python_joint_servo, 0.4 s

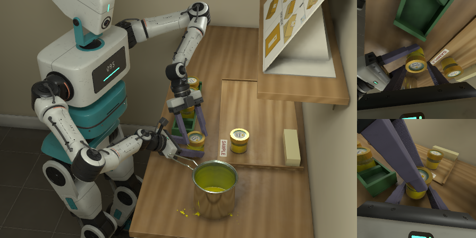R joints 76 30 -112 116 0 -35 -98, 452 81 21, 50 71 -50, 82 -58 0, 67. L joints 106 41 -115 129 59 -56 70, 452 79 79, 46 -27 -85, 50 86 0, 71. Torso joints 369. Base. Camera 1087 -1220 1290, -38 69 -61, 88 47 -1
right.servo_j([1.333, 0.530, -1.955, 2.023, 0.005, -0.615, -1.713])
right.gripper.move(0.067)
left.servo_j([1.855, 0.709, -2.009, 2.245, 1.032, -0.975, 1.214])
left.gripper.move(0.071)
torso.move(0.369)
base.move(0.000, 0.000, 0.000)

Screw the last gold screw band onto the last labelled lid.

right.servo_j([1.334, 0.529, -1.955, 2.024, 0.006, -0.615, -1.713])
right.gripper.move(0.054)
left.servo_j([1.856, 0.710, -2.008, 2.246, 1.032, -0.975, 1.214])
left.gripper.move(0.062)
